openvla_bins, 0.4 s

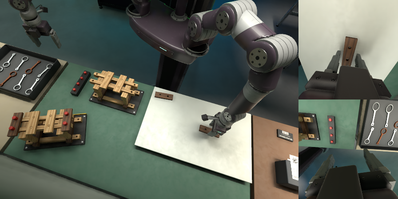R -519 -285 797, -5 47 88, -100 -6 -3, 94. L 334 161 827, -6 47 88, -36 82 -46, 48. Base. Camera 819, 5 -47 -88

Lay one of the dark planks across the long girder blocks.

128 128 128 128 128 128 255 129 129 128 129 127 127 130 128 128 128
